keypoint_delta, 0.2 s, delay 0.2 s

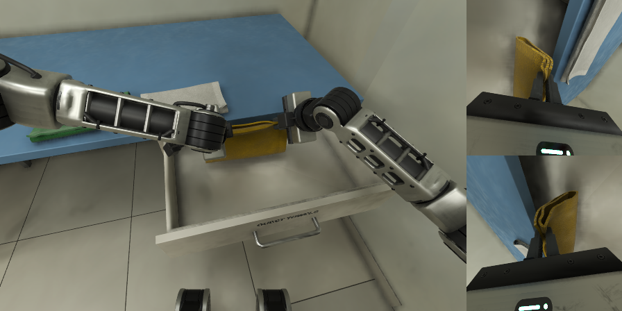R 123 399 424, -29 73 61, 16 67 -73, 8. L -47 400 385, -1 73 68, -16 -67 73, 7. Base. Head 0 52. Camera 1223, 0 79 62, 100 0 0

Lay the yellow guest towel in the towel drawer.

R490508500504504497503498504 L493508501499503496498497503 B500500500
